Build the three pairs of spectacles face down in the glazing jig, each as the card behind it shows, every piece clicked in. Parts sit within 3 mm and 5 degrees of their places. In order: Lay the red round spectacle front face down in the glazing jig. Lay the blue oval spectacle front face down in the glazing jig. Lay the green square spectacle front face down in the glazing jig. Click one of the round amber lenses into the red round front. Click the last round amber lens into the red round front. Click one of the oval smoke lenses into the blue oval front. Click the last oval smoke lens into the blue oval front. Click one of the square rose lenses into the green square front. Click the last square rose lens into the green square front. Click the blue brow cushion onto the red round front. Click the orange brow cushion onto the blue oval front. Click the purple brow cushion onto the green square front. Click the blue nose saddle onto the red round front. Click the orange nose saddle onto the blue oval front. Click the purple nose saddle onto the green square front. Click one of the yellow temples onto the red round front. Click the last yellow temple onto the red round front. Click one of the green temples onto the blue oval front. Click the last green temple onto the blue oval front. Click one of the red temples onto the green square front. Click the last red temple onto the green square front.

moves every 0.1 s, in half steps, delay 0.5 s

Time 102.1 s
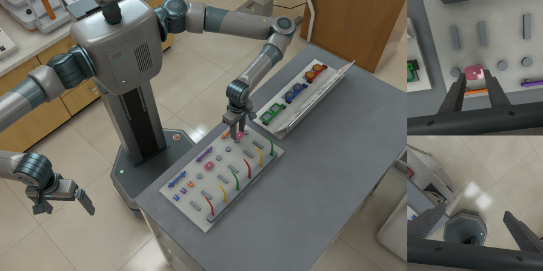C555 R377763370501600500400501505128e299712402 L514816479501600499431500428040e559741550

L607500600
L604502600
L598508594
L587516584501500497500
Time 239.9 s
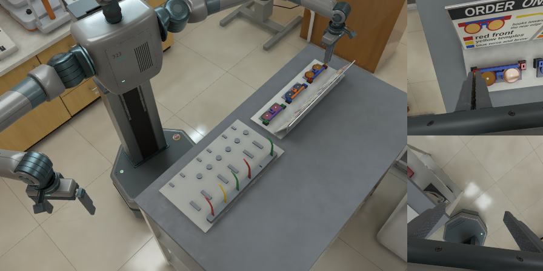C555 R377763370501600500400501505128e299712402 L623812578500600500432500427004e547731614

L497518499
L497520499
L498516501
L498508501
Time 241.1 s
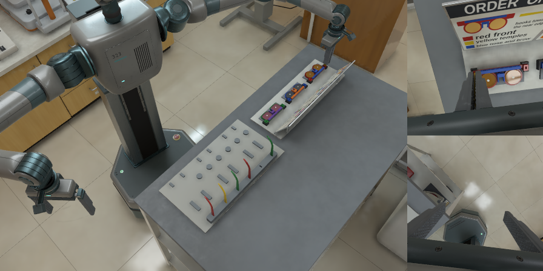C555 R377763370501600500400501505128e300712401 L623814578500600500432500427004e548732614

hold
hold
L502496496
L511494488
L523490476e520510461
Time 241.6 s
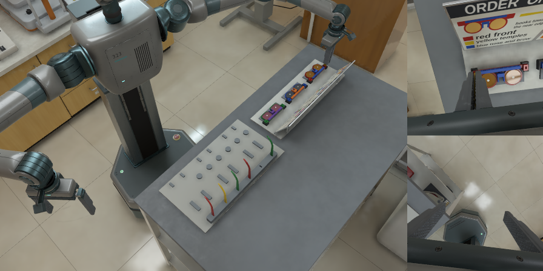C555 R377763370501600500400501505128e299712402 L623814578500600500432500427016e547732614

L535488466e527514442
L523488454
L490492440
L451494424
L423496409
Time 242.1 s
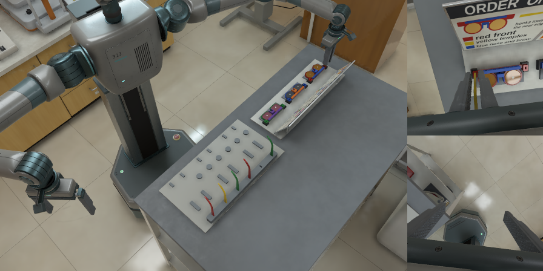C555 R377763370501600500400501505128e299712402 L624814577500600500432500427016e548732613

L406496398500500500508
L397496390
L395496387498500501500
L393496385
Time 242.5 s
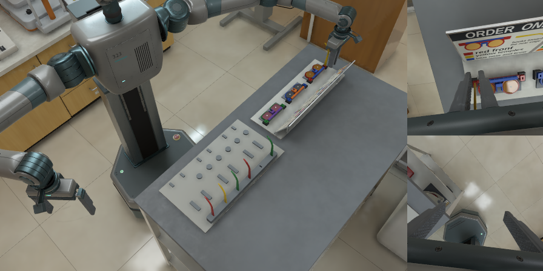C555 R378763370500600500400500505128e300712402 L628813571499600500432500427016e551734606

L393498385
L392498386
L392498386e518510458
L392498386
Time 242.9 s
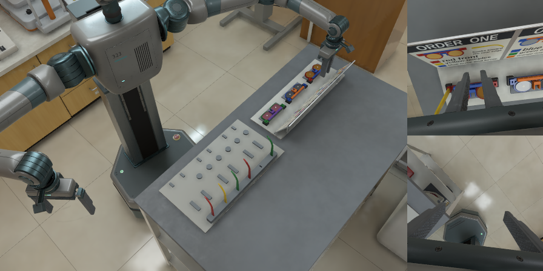C555 R377763370501600500400501505128e299712402 L615813556500600501432501427024e550733609

L394498387
L394498387
L394498387
L395498387
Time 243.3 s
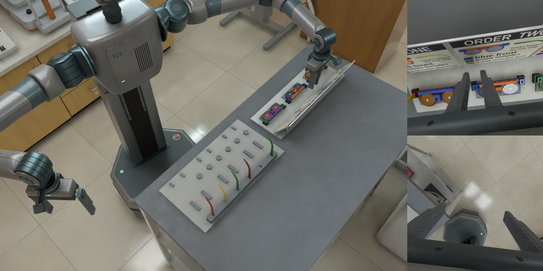C555 R377763370501600500400500505128e299712402 L599813538500600500432501427024e551734607

L393498385
L394498387
L395498387e518526394
L394498387
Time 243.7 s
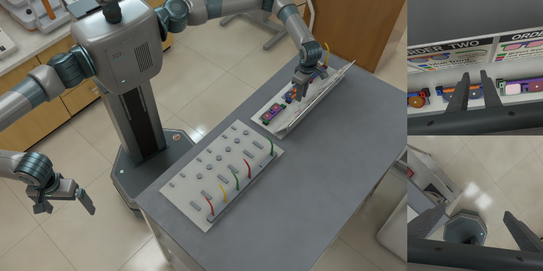C555 R377763370501600500400501505128e299712402 L581813518500600500432500427024e554737597

L394498387
L394498387
L393498388
L394498387
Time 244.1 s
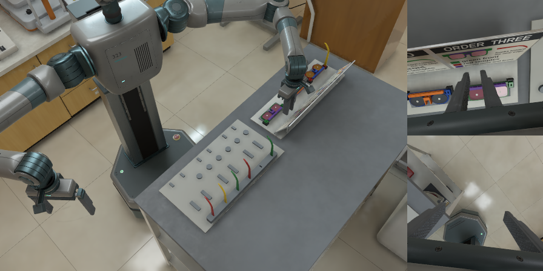C555 R377763370501600500400501505128e299712402 L567813502500600500432500427024e557741587

L394498387e486522367
L394498387e479518364
L394498387
L394498387
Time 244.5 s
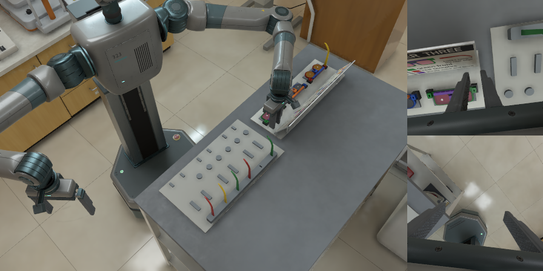C555 R377763370501600500400501505128e299712402 L548813482500600501432500427024e559746564

L396498389
L396498389
L396498389
L396498389e434508367
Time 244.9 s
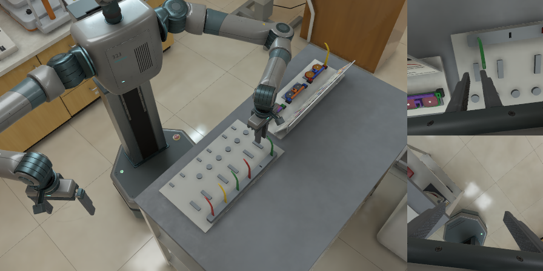C555 R377763370501600500400501505128e299712402 L534813466500600500432500427024e557749548

L396498389e429500370
L394498387
L400498388
L411498391
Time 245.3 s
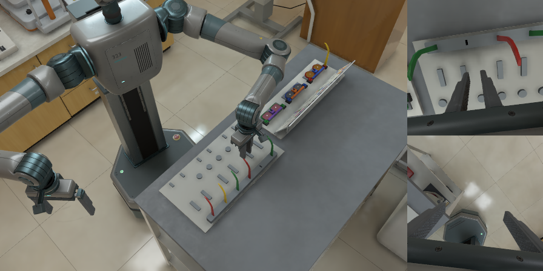C555 R377763370501600500400501505128e299712402 L518813448500600501431500427024e551752526

L433502403
L459510424
L480514451
hold
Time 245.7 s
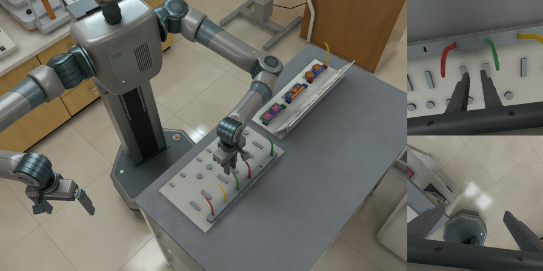C555 R377763370501600500400501505128e299712402 L500813428500600501432501427024e537752501

hold
L499500498
hold
hold
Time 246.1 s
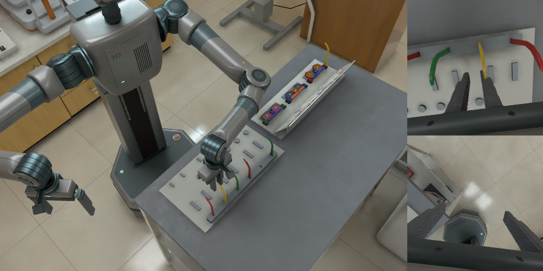C555 R377763370501600500400501505128e299712402 L490813414500600501431501427024e528752490

hold
hold
L500498504
L503498505
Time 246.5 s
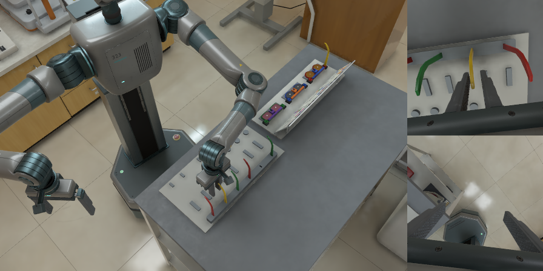C555 R377763370501600500400501505128e299712402 L489815411500600500432500427024e525753488

hold
L503498505
hold
hold
hold
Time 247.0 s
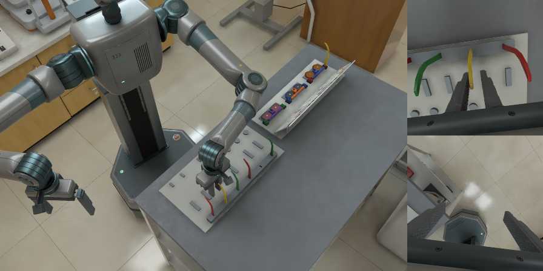C555 R377763370501600500400501505128e299712402 L489815411500600500431500427024e525753488

L509504492497500499500
L519508481496500498500
L533512470495500496500
L543510460495500496500
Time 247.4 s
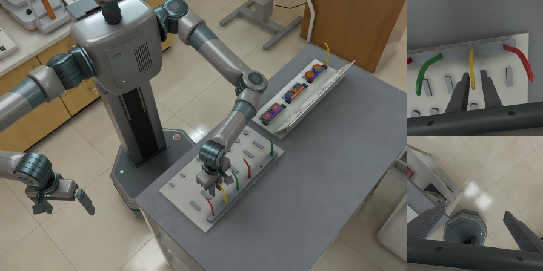C555 R377763370501600500400501505128e299712402 L489815411500600500431500427024e526753488

L545508459
L543504463
L533502474
L523500483499500498500
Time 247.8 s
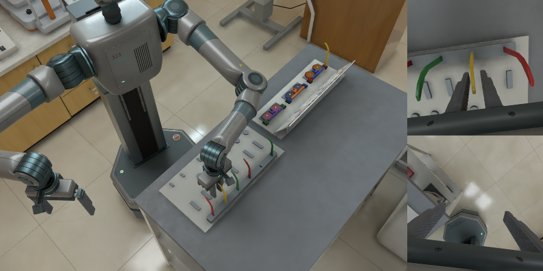C555 R377763370501600500400501505128e299712402 L492816409501600499432500427024e525753488

hold
hold
hold
L501498502499500498476
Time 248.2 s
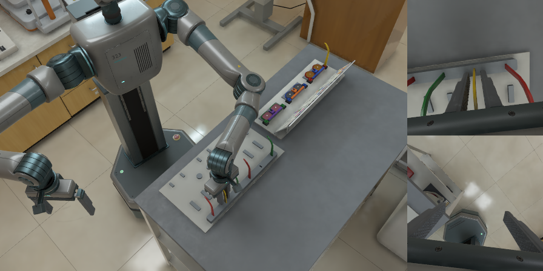C555 R377763370501600500400501505128e299712402 L498817403502600498431500427024e523752486

hold
hold
hold
hold
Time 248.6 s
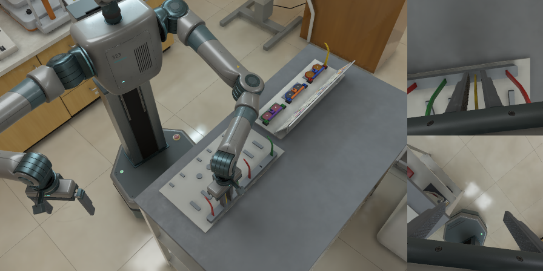C555 R377763370501600500400501505128e299712402 L499817401502600498431500427024e522752485

hold
L500482504
L500466504e502478496
L499448506e505470497
L496442509e507464496
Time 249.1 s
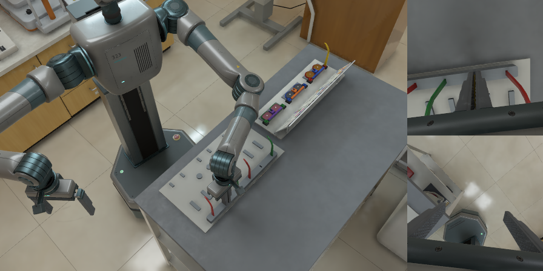C555 R377763370501600500400501505128e299712402 L499817401503600497431500427004e522752485

L492454536e521482515
L485470566e538500537
L479486601501500502500e554514558
L477492627
L483494641
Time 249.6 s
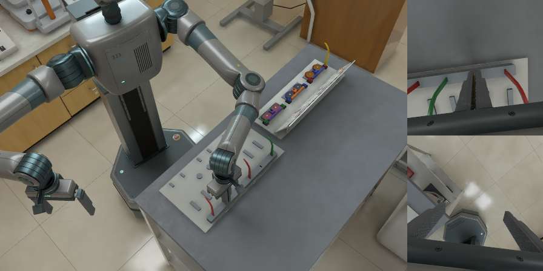C555 R377763370501600500400501505128e299712402 L500813401503600497431500427004e524748485

L497494647
L522498645
L549498640
L574500631
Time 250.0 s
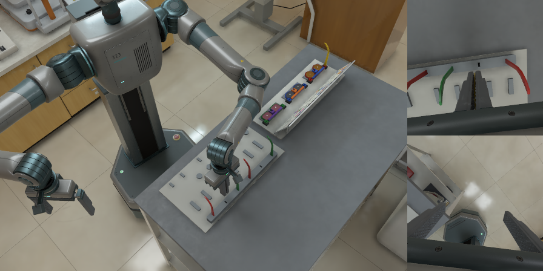C555 R377763370501600501400501505128e299712402 L498808408503600497431500427004e529748490

L589500624e565494627
L595498619e560488630
L599498617503500501500e554486636
L598498616e547482636
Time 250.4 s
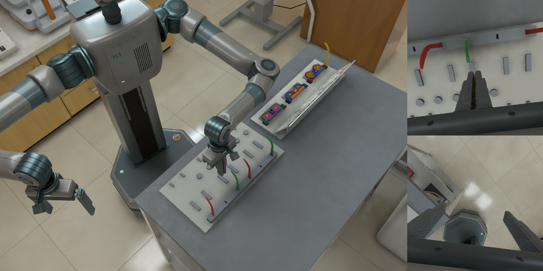C555 R377763370501600500400501505128e299712402 L496807430503600496431499427004e539751504

L598498616e538484637
L598498616e531482642
L598498616501500502500e522482638
L599498614e516478640
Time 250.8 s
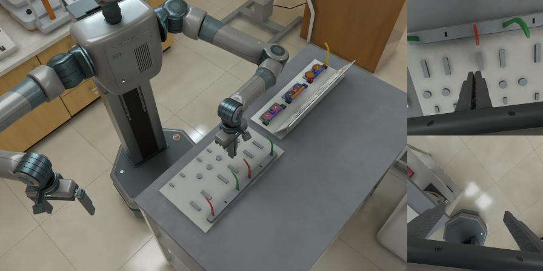C555 R377763370501600500400501505128e299712402 L509808449502600497431500427004e550751524

L599498614e507478633
L599498614503500501500e502472634
L598498616
L599498614
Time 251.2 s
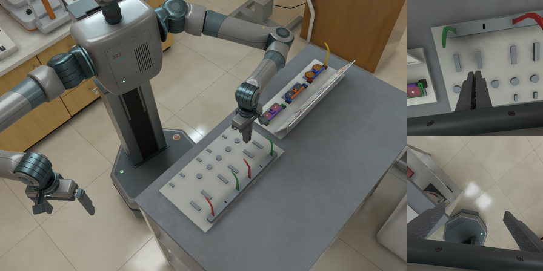C555 R377763370501600500400501505128e299712402 L526808469502600498431500427004e558747552

L599498614
L599498614
L598498616
L598498616502500499500
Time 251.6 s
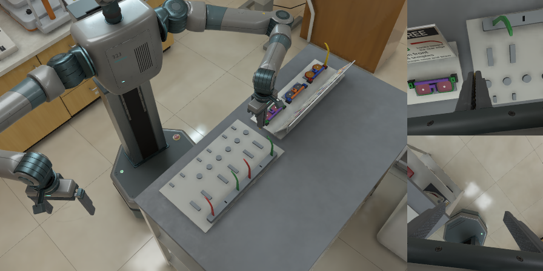C555 R377763370501600500400501505128e299712402 L539807484501600498431499427004e559744568

L599498614
L598498613
L597498614
L597498614
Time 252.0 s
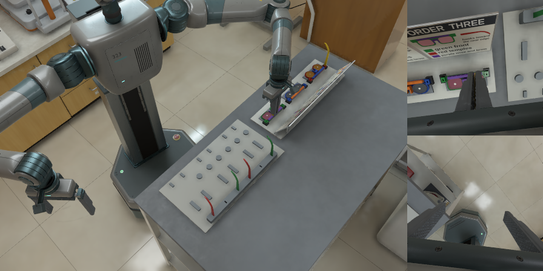C555 R377763370501600500400501505128e299712402 L555807501501600499431499427004e557740588

L597498614
L597498614
L598498613502500499500
L592502607
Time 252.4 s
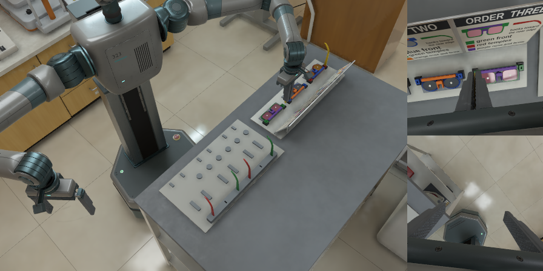C555 R377763370501600500400501505128e299712402 L570808519500600499431500427004e552735603

L584506598
L567514578
L546518556
L526516533
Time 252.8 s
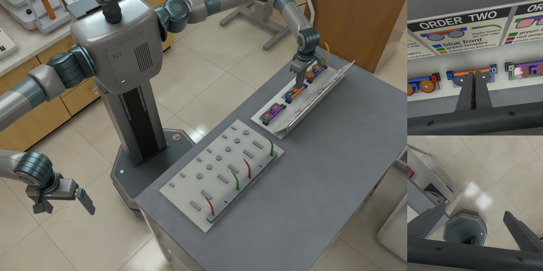C555 R377763370501600500400501505128e299712402 L588808539500600499431500427004e547730615

hold
L504502507
hold
hold
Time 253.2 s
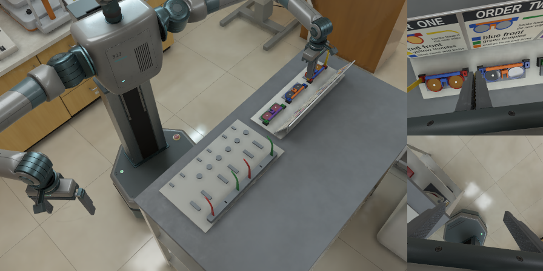C555 R377763370501600500400501505128e299712402 L599809552500600500431500427004e546729617

hold
hold
hold
L494496499
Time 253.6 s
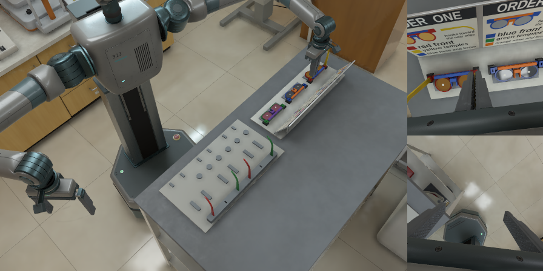C555 R377763370501600500400501505128e299712402 L603811556501600500431500427004e545729618

hold
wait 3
L498502501498500501500
L498506501
L498510501
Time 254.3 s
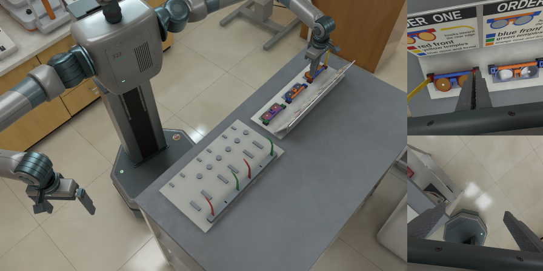C555 R377763370501600500400501505128e299712402 L603811556501600500431500427004e545729618

L498512501
L498512501
L498512501
L498512501
L497512502
